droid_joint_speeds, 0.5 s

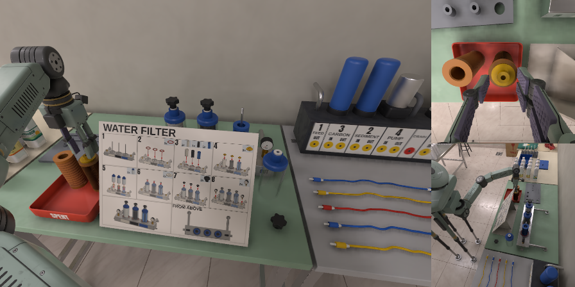R joints -71 105 80 63 81 105 14, 713 385 168, 0 0 -100, -14 -99 0, 44. Torso joints 600. Base. Camera 243 -1 543, 79 -1 -61, -1 -100 0

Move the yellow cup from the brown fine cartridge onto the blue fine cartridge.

[-0.02, -0.03, 0.02, 0.04, 0.01, -0.03, -0.02, 0.63, 0.000, 0.000, 0.000, 0.000]
